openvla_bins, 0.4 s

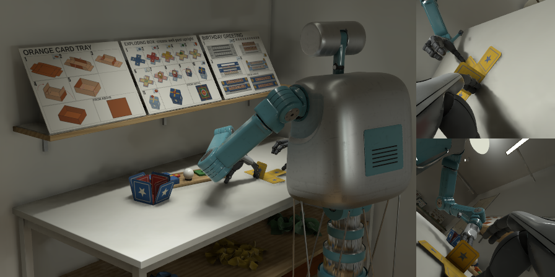R 294 86 2525, -71 62 -34, -43 -76 -49, 73, tips 15 1 124, 21 89 126, 4 90 125. L 132 165 2434, -14 92 36, -82 10 -56, 96, tips 15 28 114, 21 -121 114, 4 -122 115. Base. Camera 740, 1 -97 -24

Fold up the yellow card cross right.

119 112 118 135 131 119 190 128 128 129 128 128 128 128 128 128 128 128 128 128 128 128 255 128 128 128 128 128 128 128 128 128 128 128 128
